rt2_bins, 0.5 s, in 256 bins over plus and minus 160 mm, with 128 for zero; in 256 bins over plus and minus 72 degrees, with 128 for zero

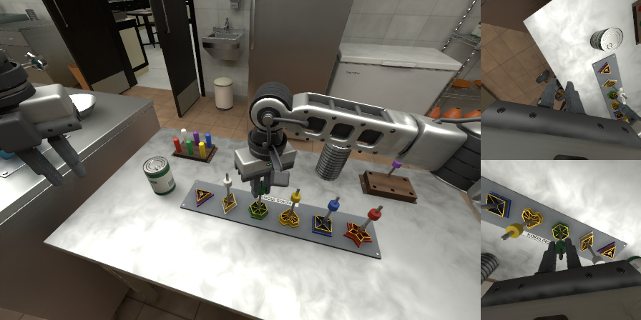R 403 -28 98, 0 1 -100, -41 91 1, 18. L 315 285 233, 0 0 -100, 59 -81 0, 20. Base. Head 3 43. Camera 123 4 452, 73 4 -68, 5 -100 0

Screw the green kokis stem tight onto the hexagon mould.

0 128 128 128 128 128 64 231 128 128 128 128 128 128 209 128 128 128 128 128
